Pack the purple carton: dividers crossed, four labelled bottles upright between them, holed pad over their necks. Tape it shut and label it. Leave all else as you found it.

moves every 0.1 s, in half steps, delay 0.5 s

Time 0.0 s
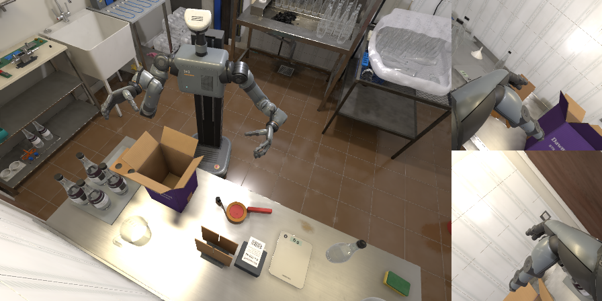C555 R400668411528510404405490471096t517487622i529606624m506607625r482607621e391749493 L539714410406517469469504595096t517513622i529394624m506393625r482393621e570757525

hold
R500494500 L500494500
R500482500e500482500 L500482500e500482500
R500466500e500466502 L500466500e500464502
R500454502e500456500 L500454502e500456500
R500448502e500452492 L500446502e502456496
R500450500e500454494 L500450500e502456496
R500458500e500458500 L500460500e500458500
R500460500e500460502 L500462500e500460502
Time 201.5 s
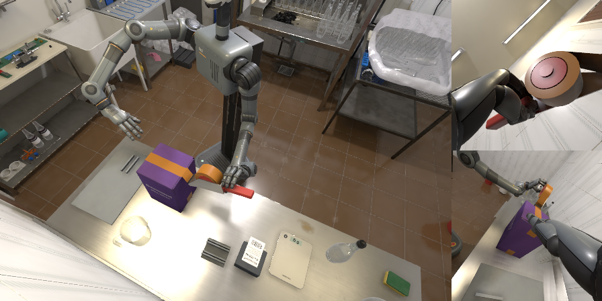C555 R388713426507600495581491442027t558603574i533640600m506653602r478644597e397642516 L508703347455489411509598483016t514476624i524445624m506442624r486441621e542734470

L500514502505500510500e502500502
R502500502 Lt510459483i499515493r501509496e500500502
hold
L500496500502500502500
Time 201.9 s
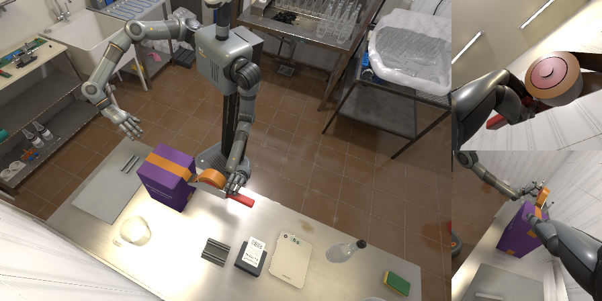C555 R389713426507600495581491442027t558603574i533640600m506653602r478644597e397642516 L510715346457488410485599494016t514476624i524445624m506442624r486441621e539734472

hold
hold
L502498502
hold
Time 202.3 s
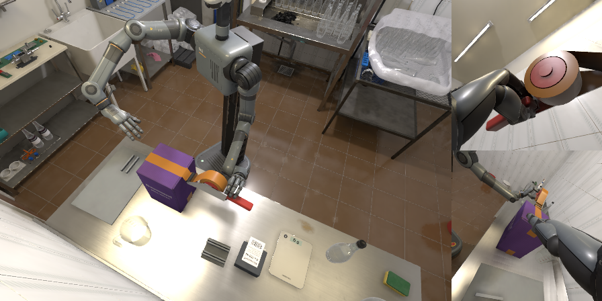C555 R389713426507600495581491442027t558603574i533640600m506653602r478644597e397642516 L510719346458488410477597498016t515476624i524444624m506443624r486442621e539734472

L502498502502500502500
L502496504
hold
L500496504500500502500
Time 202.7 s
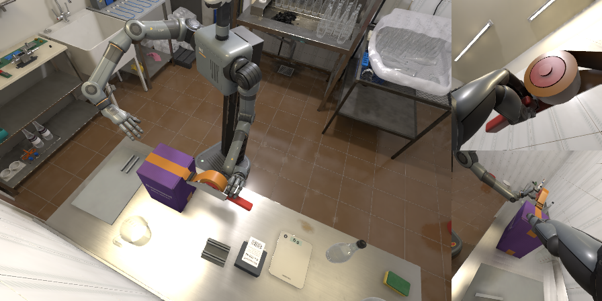C555 R389713426507600495581491442027t558603574i533640600m506653602r478644597e397642516 L510719346458489410476597499016t516476624i524444624m506443624r486442620e539734472

L500498502
Lt510459483i499515494m500506498
L498500502504500502500
L492504508510502501500e511498513
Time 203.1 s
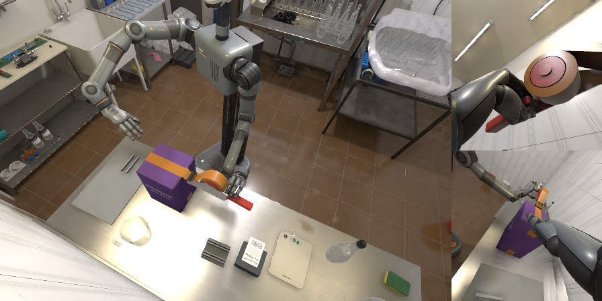C555 R389713426507600495581491442027t558603574i533640600m506653602r478644597e397642516 L510719346458489410476597499016t516476624i524444624m506443624r486442620e539734473

L483508511514502499500e521496521
R502498504 L479506515514502499500e519496521
L477506515512502499500e513496517
L479504513e507496510
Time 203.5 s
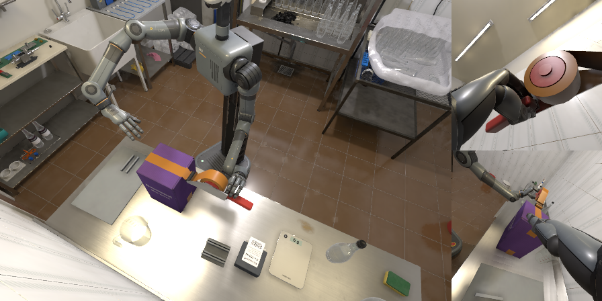C555 R389713426507600495581491442027t558603574i533640600m506653602r478644597e397642516 L510719346458489410476597499016t516476624i524444624m506443624r486443620e539734473

L483506509e506498504
L490514505e512498495
L498526502e521498489
L500534502e523498483
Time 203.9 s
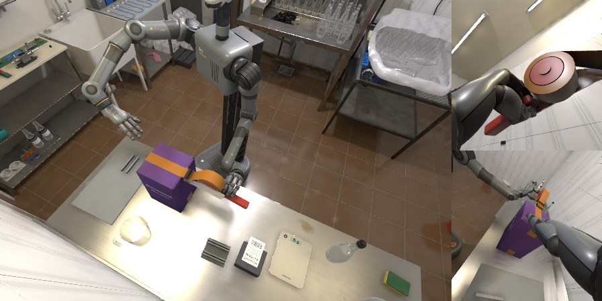C555 R389713426507600495581491442027t558603574i533640600m506653602r478644597e397642516 L507721348457498410477597509016t518475624i524443625m506443624r487443620e542733477

L500538502t506460483i499518492r500507496e523498481
L500538500e521498479
L500538500e521498477
L498540502t503462484i498521491r500503498e521496477
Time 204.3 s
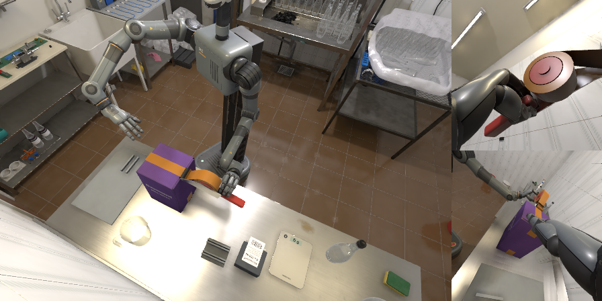C555 R389713426507600495581491442027t558603574i533640600m506653602r478644597e397642516 L503724350457499410478597510016t518475624i524442625m506443624r487444620e545733478

L498540502500502502500e519496475
L496538502500502502500t501463484i498522490e516496473
R498500502 L496536502e514496473
L496536504e510496473
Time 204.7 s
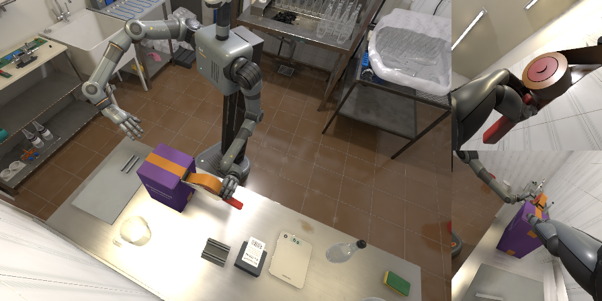C555 R389713426507600495581491442027t558603574i533640600m506653602r478644597e397642516 L504733350457499410477597510015t521473624i525440625m506443624r487447618e550732474

L496536504e501500478
L494532502
L494522502t501463484r500504498
L494510504
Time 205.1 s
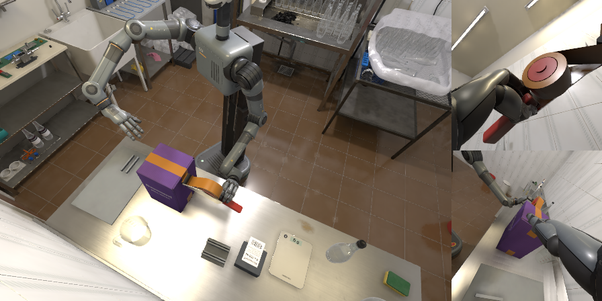C555 R389713426507600495581491442027t558603574i533640600m506653602r478644597e397642516 L504742350457499410476596510015t520473624i525440625m506443624r487446618e554731468

hold
L494494504500500500500
hold
hold
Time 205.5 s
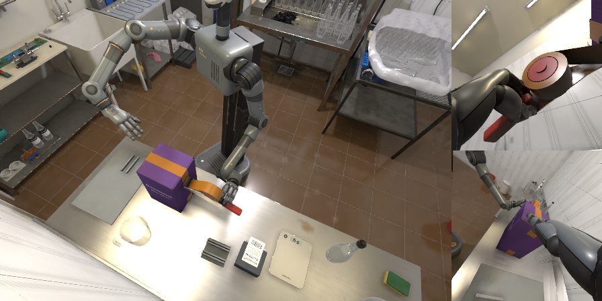C555 R389713426507600495581491442027t558603574i533640600m506653602r478644597e397642516 L504750350457499410476596511015t520473624i525440625m506442624r487445618e554731463

L494478502496500492500
L494458502491500481500
L492438506488502473500
L488424507484502469500t501463485r500504498
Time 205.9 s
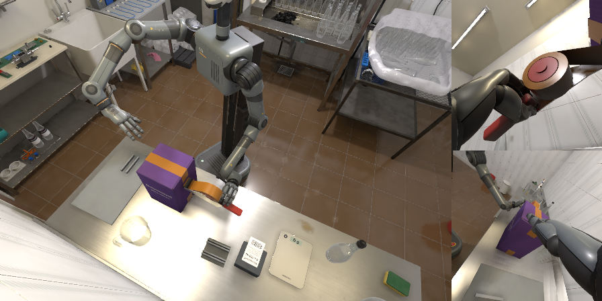C555 R389713426507600495581491442027t558603574i533640600m506653602r478644597e397642516 L505751350457499410476596511015t519473624i525440625m506442625r487444618e554731463

L479418511482500465500
L475422513482500465500
L481424511482500467500t508461483i499514494
L483426509484500467500
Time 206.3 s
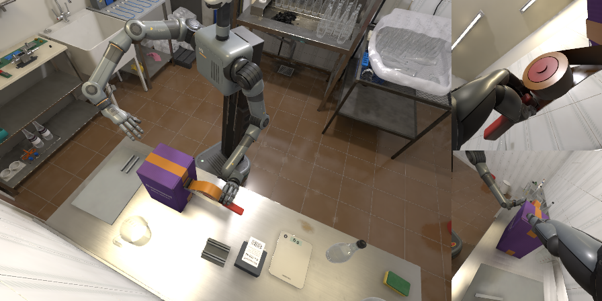C555 R389713425507600495581491442027t558603574i533640600m506653602r478644597e397642516 L505746349457500410484598508015t518473624i525440625m506442625r487444619e556731464

L483430509484500467500
R504498498 L481436513484500469500t510460484i499512495r501509496
L475438517484500469500
L469444518484500469500
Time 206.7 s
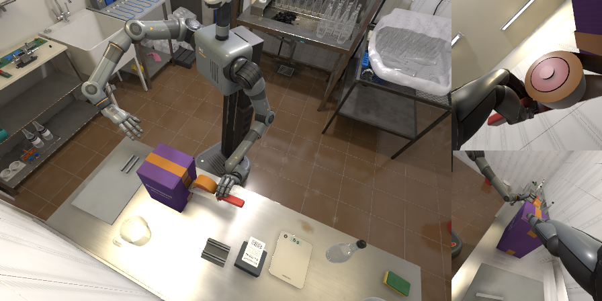C555 R388713426507600495581491442027t558603574i533640600m506653602r478644597e397642516 L501730351456500410510599495016t511476624i524445623m506441625r486439620e563728467

L465466518484500469500t510460484r501508497e521486489
R500500504 L465494518486502471500
L477526511491502483500
L492548506496502496500
